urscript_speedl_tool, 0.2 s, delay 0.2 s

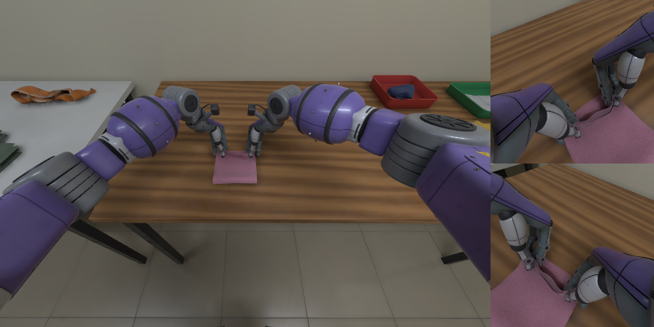R 18 481 426, -23 88 -41, -22 37 90, 0, tips 14 43 125, 22 51 126, 3 50 127, -11 41 119. L -76 480 427, 24 88 -41, -22 -37 -90, 0, tips 16 -42 126, 21 -55 126, 4 -53 128, -11 -41 118. Base. Head 0 52. Camera 506, 0 78 62, 100 0 0

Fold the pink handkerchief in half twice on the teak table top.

speedl(in_tool([0.003, 0.006, -0.006, -0.38, -0.14, -0.14]), a=5) # right
rq_move(255) # right
set_thumb([-0.019, -0.140, 0.065]) # right
set_index([0.008, 0.082, 0.036]) # right
set_middle([-0.005, 0.042, 0.019]) # right
set_ring([-0.001, 0.015, 0.005]) # right
speedl(in_tool([0.007, -0.011, -0.007, 0.41, -0.13, 0.17]), a=5) # left
rq_move(255) # left
set_thumb([-0.021, 0.150, 0.065]) # left
set_index([0.008, -0.067, 0.035]) # left
set_middle([-0.004, -0.044, 0.023]) # left
set_ring([0.000, -0.021, 0.001]) # left
set_base([0.000, 0.000, 0.00])
set_head([0.00, 0.00])
